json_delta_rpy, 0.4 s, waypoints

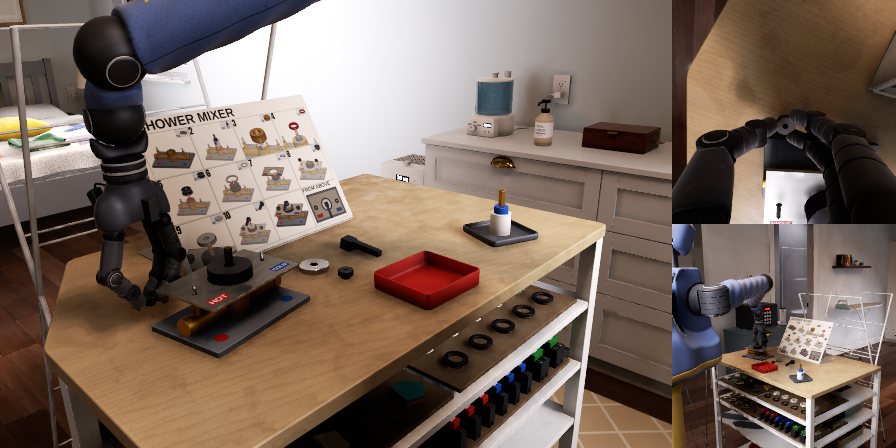R 897 174 44, -1 -3 -100, -4 -100 3, 12, tips 0 -19 176, 15 15 178, -15 14 178. Camera 233 694 420, 50 -80 -33, -85 -52 -4

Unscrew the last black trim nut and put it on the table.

{"arm": {"position": {"x": 0.9, "y": 0.1, "z": -12.0}, "rotation": {"roll": -0.3, "pitch": -0.4, "yaw": -1.3}, "grip": 0.00, "thumb": {"thumb_x": 0.0, "thumb_y": 8.0, "thumb_z": -3.0}, "index": {"index_x": 0.0, "index_y": -8.0, "index_z": -3.0}, "middle": {"middle_x": 0.0, "middle_y": -5.0, "middle_z": -2.0}}}
